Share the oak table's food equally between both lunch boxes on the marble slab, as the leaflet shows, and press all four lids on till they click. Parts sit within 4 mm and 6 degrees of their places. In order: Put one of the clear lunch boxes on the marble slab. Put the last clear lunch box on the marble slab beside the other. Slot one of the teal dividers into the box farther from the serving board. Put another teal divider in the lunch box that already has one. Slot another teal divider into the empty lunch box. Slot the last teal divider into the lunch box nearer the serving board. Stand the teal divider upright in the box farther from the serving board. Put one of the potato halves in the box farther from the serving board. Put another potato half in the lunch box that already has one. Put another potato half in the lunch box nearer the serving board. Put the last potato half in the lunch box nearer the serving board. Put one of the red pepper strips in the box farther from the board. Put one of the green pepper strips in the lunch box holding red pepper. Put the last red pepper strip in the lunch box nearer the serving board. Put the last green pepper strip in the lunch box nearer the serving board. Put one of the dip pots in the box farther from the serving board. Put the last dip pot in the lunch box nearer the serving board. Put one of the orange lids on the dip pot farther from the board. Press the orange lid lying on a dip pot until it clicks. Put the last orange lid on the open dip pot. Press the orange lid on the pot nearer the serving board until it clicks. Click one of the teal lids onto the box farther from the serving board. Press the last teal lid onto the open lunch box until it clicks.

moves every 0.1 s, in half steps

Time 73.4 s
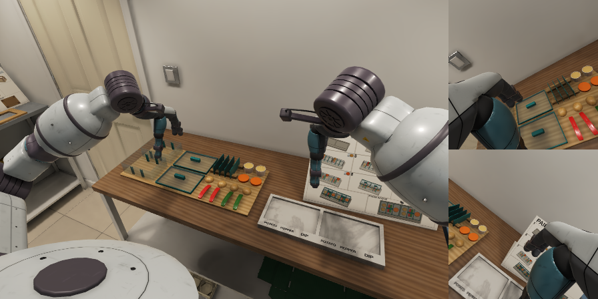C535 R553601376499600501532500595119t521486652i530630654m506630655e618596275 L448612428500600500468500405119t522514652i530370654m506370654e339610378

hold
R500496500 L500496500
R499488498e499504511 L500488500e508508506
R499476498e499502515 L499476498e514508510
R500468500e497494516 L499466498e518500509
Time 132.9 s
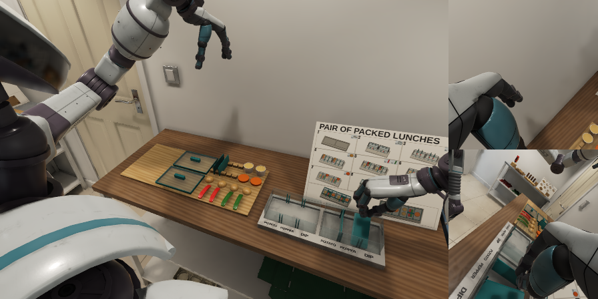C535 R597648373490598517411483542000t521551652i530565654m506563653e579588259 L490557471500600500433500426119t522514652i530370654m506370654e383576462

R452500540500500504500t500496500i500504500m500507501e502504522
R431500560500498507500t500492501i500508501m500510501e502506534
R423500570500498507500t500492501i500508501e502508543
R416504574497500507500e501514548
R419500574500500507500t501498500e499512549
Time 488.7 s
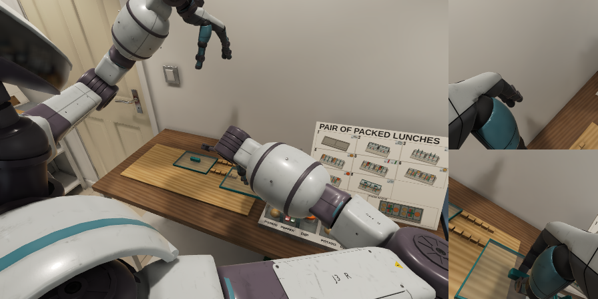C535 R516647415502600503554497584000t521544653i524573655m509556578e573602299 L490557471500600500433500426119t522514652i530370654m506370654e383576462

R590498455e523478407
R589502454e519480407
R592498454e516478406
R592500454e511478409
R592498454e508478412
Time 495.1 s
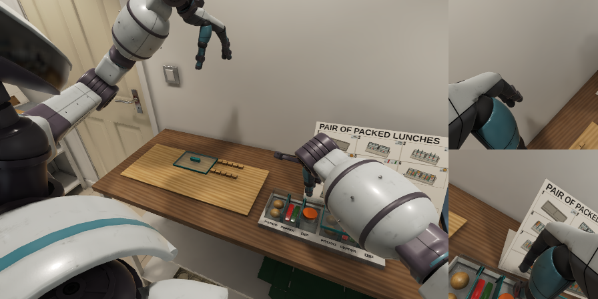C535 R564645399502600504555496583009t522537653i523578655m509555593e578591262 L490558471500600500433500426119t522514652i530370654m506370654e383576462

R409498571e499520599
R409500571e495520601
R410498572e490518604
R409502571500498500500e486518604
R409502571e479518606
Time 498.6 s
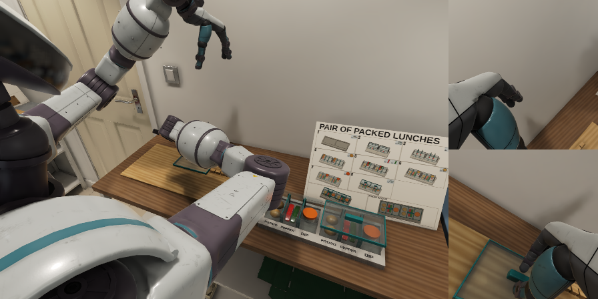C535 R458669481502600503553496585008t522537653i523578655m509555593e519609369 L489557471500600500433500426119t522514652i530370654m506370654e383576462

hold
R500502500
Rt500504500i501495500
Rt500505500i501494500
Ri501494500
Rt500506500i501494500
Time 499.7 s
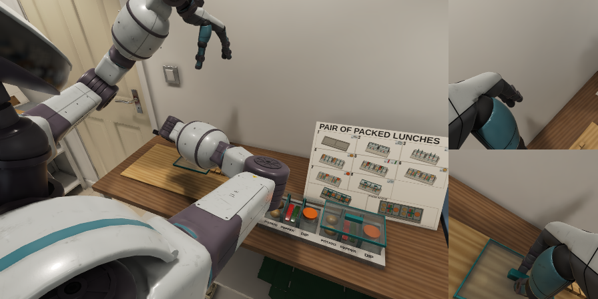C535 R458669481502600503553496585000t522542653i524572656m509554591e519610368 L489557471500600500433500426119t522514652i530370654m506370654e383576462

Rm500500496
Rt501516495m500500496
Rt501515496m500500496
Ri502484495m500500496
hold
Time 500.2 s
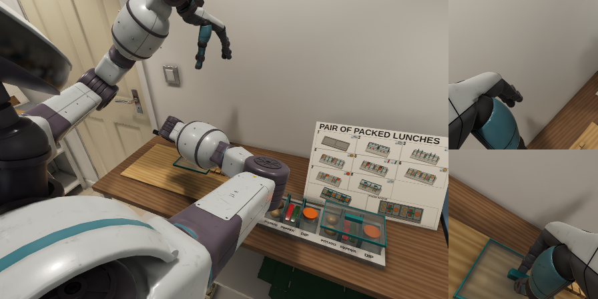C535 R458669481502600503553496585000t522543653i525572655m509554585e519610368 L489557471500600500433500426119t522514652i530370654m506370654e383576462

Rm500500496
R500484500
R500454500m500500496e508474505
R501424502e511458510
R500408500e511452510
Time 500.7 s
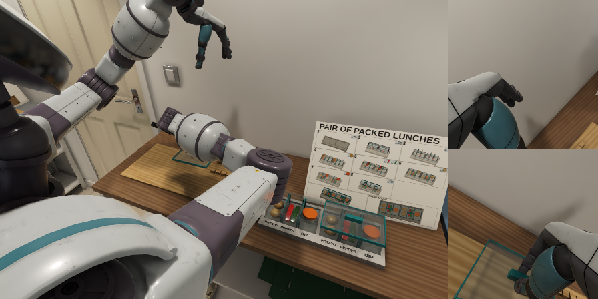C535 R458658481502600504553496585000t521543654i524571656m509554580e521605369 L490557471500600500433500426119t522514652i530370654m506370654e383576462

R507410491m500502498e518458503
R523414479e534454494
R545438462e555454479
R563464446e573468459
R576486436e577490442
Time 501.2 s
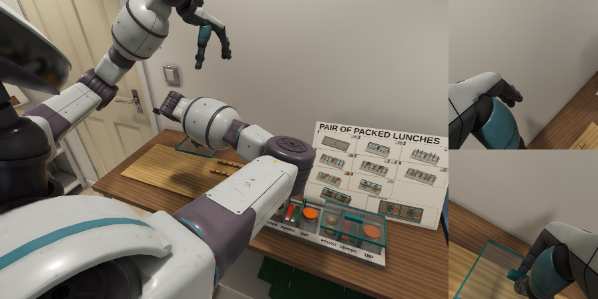C535 R468642472502600504553495585001t521543654i524571656m509556578e532594365 L489558471500600500433500426119t522514652i530370654m506370654e383576462

R579496429498502501500e577502433
R579500429e574502430
R577502430e571502427
R578502432e569500424
R580500431e565498421
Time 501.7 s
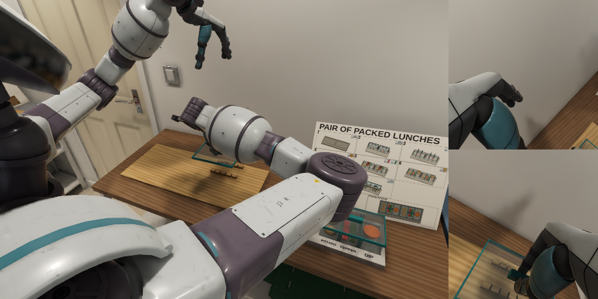C535 R488641454502600504554495584001t521543654i524571656m509556578e551594346 L489557471500600500433500426119t522514652i530370654m506370654e383576462

R579504429e562500416
R579502429e558498414
R577500430e554494412
R577500430e549494410
R578500432e545494408
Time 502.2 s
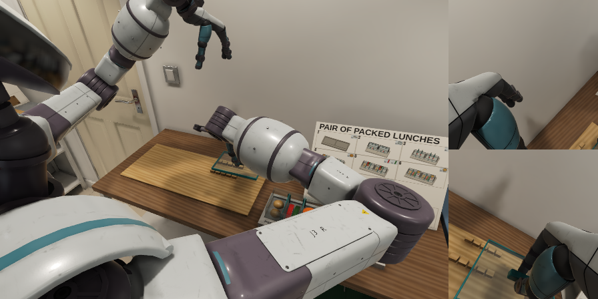C535 R509642435502600504554496584001t521543654i524571656m509556578e566594323 L489557471500600500433500426119t522514652i530370654m506370654e383576462

R578500432e541492405
R577502430e537492403
R577498430e534488401
R576500431e529490401
R577498433e524488400
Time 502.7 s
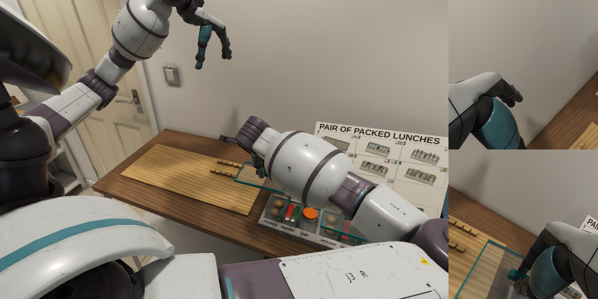C535 R529642417502600504554496584001t521543654i524571656m509556578e576592297 L490557471500600500433500426119t522514652i530370654m506370654e383576462

R577500430e518486398
R577500430e514484396
R574510432e509488402
R570520437t503515495e503494407
R555536451e499504428
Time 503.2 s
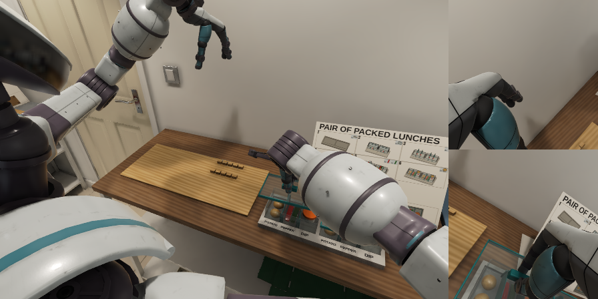C535 R549645400502600503554496584001t521543653i524571656m509556578e579589270 L490557471500600500433500426119t522514652i530370654m506370654e383576462

R532552472e496514458
R514550489
R504526500500502500500
hold
hold
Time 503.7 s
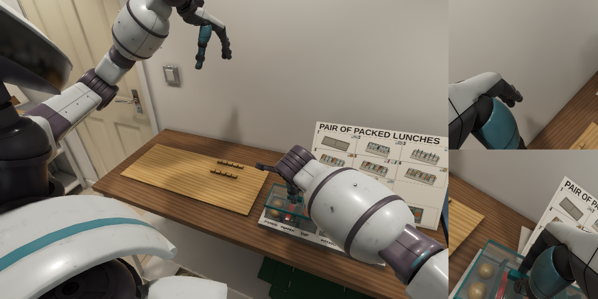C535 R552653398502600503554496584001t522543653i524571656m509556578e579592265 L489558471500600500433500426119t522514652i530370654m506370654e383576462

hold
R500508500
R500518500
R500522500502502499500
R500520500
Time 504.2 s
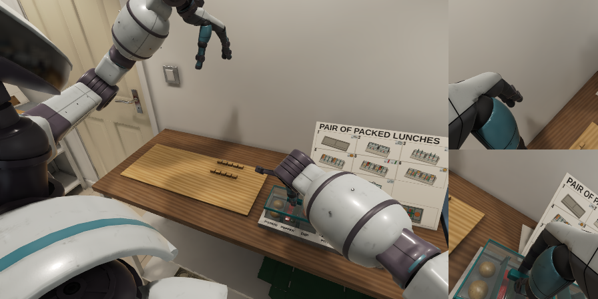C535 R552656398502600504555496583001t522543653i524571656m509556578e578593265 L490558471500600500433500426119t522514652i530370654m506370654e383576462

R500518500
R500518500
R502526499
R502530499
R502530499t501515496
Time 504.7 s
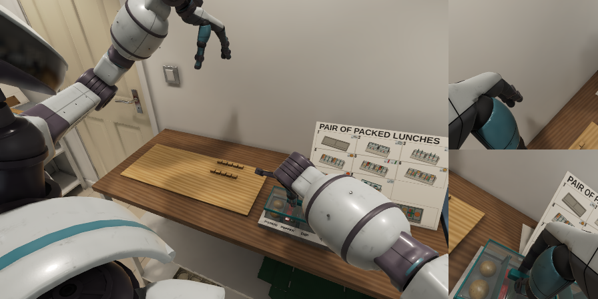C535 R552657398502600504555495583000t521543653i524571656m509556578e578594265 L489557470500600500433500426119t522514652i530370654m506370654e383576462

R500528500
R500516500
R502504499
R502502499e501494497
hold
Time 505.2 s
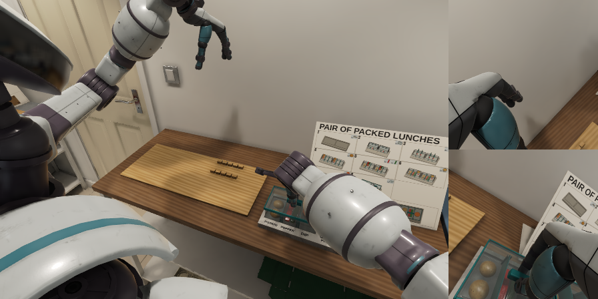C535 R552657398502600504555496583001t521543653i524571656m509556578e578594265 L490558471500600500433500426119t522514652i530370654m506370654e383576462

hold
R499502498500500500500
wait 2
Rt501511497i502489496
Rt500503499i500497499
Rt500499500i500501500
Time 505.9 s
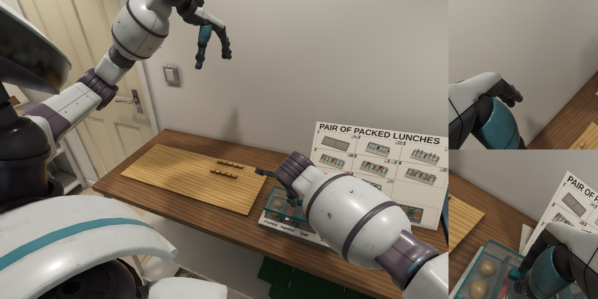C535 R551657397502600504555496583001t521543653i524573656m509556578e578593265 L489557471500600500433500426119t522514652i530370654m506370654e383576462

hold
Rt500499500
Rt500498500i500500499
Rt500496500i499503500
Rt500492500i499507499m500500502
Rt500492500m500497506
R500502500t501492500i500503499m500498510
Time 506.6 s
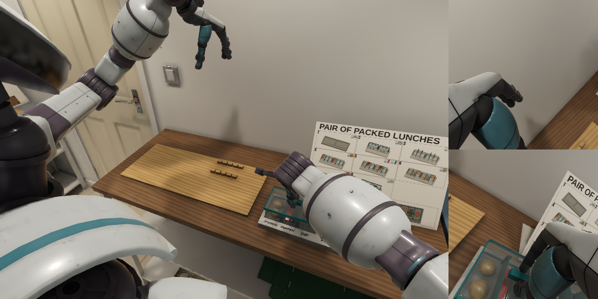C535 R552657397502600504555496583009t521537653i523579655m509556580e578593265 L489557471500600500433500426119t522514652i530370654m506370654e383576462

R500496500m500499505
R500476500i500499500m500498505
R500452500t500500501i500499500m500499504
R500438500t500504500
R500434500t500505500m500500503e505468501
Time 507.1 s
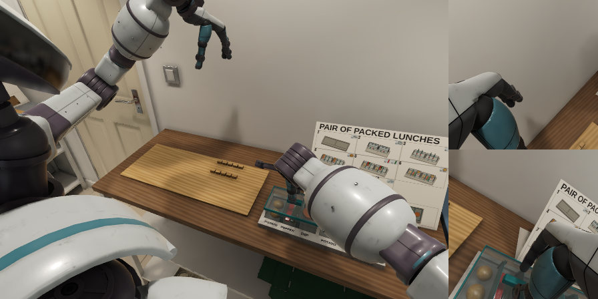C535 R552648397502600504555495583012t522534653i523579655m509553590e579590264 L489557471500600500433500426119t522514652i530370654m506370654e383576462

R500436500m500501502e507466503
R501436502
R501444502m500501502
R501452502m499501501
R500472500
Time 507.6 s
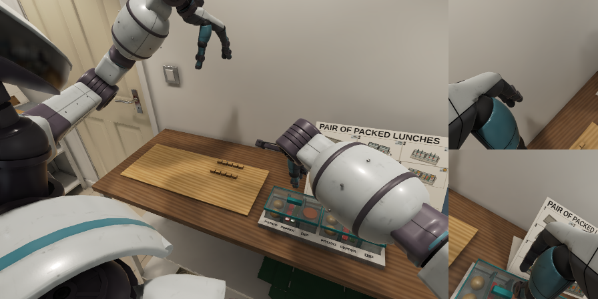C535 R552633398502600504555495583008t522537653i523579655m509554592e580584265 L489557471500600500433500426119t522514652i530370654m506370654e383576462

hold
hold
hold
hold
hold
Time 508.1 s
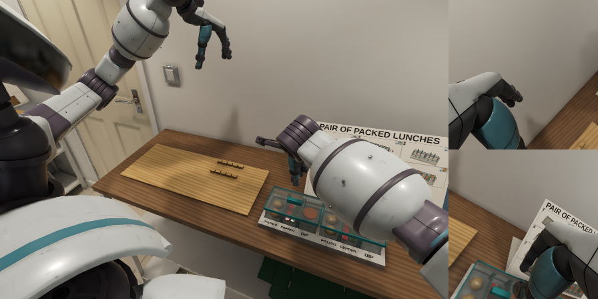C535 R552632398502600504555496583009t522537653i523579655m508554592e580583265 L490557471500600500433500426119t522514652i530370654m506370654e383576462

hold
hold
hold
hold
hold
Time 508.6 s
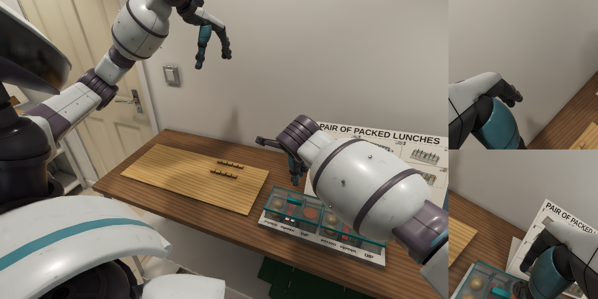C535 R552632398502600504555496583009t522537653i523579655m508554592e580583265 L489557471500600500433500426119t522514652i530370654m506370654e383576462

done
